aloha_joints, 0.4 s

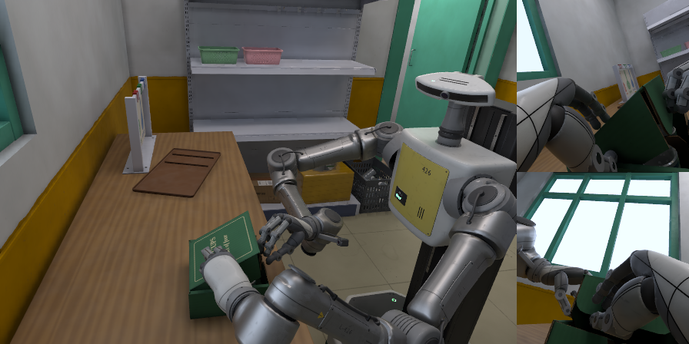R joints 75 22 -89 103 -35 -76 125, 624 190 106, 74 55 -38, 47 -1 88, 12, tips 16 37 135, 26 64 135, 7 66 136, -11 44 72. L joints 49 33 10 78 98 -85 -28, 733 235 103, 1 -71 -71, -47 62 -63, 42, tips 14 -23 131, 26 -81 135, 7 -81 135, -11 -44 72. Torso joints 508. Base. Camera 799 816 619, -20 -88 -43, -98 21 4
[0.854, 0.581, 0.166, 1.353, 1.704, -1.491, -0.486, 0.40, 0.014, -0.023, 0.131, 0.026, -0.081, 0.135, 0.007, -0.081, 0.135, -0.011, -0.044, 0.072, 1.307, 0.387, -1.561, 1.796, -0.613, -1.325, 2.175, 0.12, 0.016, 0.037, 0.135, 0.026, 0.064, 0.135, 0.007, 0.066, 0.136, -0.011, 0.044, 0.072, 0.508, 0.000, 0.000, 0.000]

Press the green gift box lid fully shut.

[0.929, 0.623, 0.027, 1.372, 1.601, -1.575, -0.494, 0.50, 0.012, -0.012, 0.134, 0.026, -0.080, 0.135, 0.007, -0.080, 0.136, -0.011, -0.044, 0.069, 1.289, 0.379, -1.584, 1.771, -0.642, -1.324, 2.202, 0.12, 0.016, 0.037, 0.135, 0.026, 0.065, 0.135, 0.006, 0.066, 0.136, -0.011, 0.044, 0.072, 0.507, 0.000, 0.000, 0.000]
